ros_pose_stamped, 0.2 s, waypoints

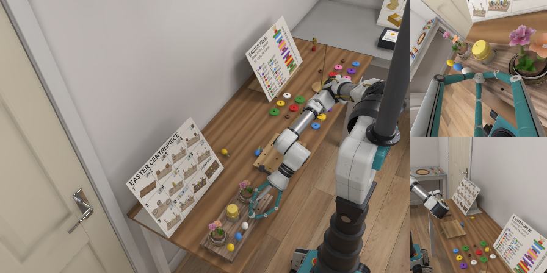R 333 105 63, 29 69 -67, -5 -69 -73, 23, tips 0 -18 199, 16 10 199, -15 9 199. Base. Camera -116 863 1388, 46 -54 -70, -82 -56 -10
pose: {position: {x: 0.3329, y: 0.1050, z: 0.0629}, orientation: {x: -0.910, y: 0.082, z: -0.123, w: 0.388}}
gripper: {position: 0.0232}
thumb: {thumb_x: 0.0000, thumb_y: -0.0177, thumb_z: 0.1992}
index: {index_x: 0.0162, index_y: 0.0095, index_z: 0.1990}
middle: {middle_x: -0.0151, middle_y: 0.0089, middle_z: 0.1995}
base: {forward: 0.0000, left: 0.0000, turn_left: 0.000}

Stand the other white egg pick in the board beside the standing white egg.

pose: {position: {x: 0.3333, y: 0.1050, z: 0.0597}, orientation: {x: -0.910, y: 0.082, z: -0.123, w: 0.388}}
gripper: {position: 0.0080}
thumb: {thumb_x: 0.0000, thumb_y: -0.0140, thumb_z: 0.1981}
index: {index_x: 0.0083, index_y: 0.0057, index_z: 0.1965}
middle: {middle_x: -0.0079, middle_y: 0.0052, middle_z: 0.1974}
base: {forward: 0.0000, left: -0.0001, turn_left: 0.000}
